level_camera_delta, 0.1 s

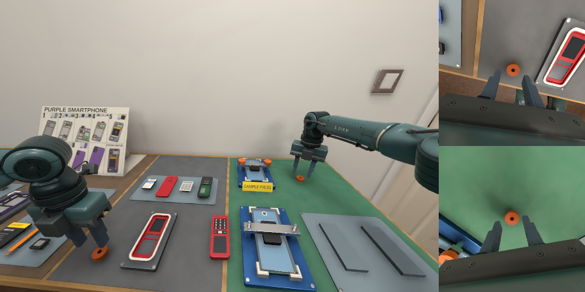R 329 341 482, 0 100 0, 83 0 -56, 40. L -283 326 204, 1 100 0, 100 -1 -3, 41. Base. Camera 1207, 0 43 90, 100 0 0

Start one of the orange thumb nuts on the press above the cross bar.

R500513500500490500500
